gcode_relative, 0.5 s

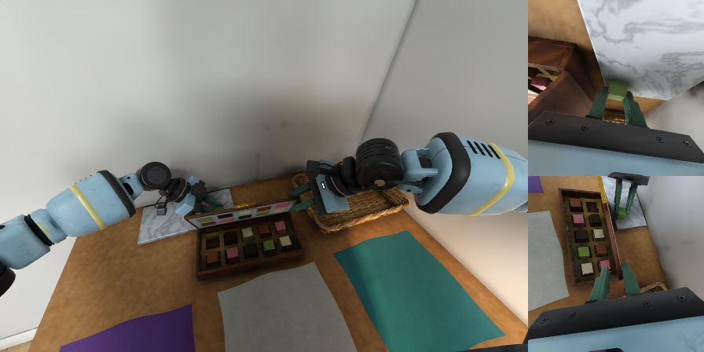R 502 -119 149, 30 55 -78, 90 10 42, 22. L 580 99 37, 0 -66 -75, 100 0 0, 29. Base. Head -6 43. Camera 201 -8 525, 73 -7 -68, -10 -99 0

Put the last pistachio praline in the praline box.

T2 G91 G1 X-0.8 Y9.4 Z14.3 A0.0 B0.0 C0.0 S27.3
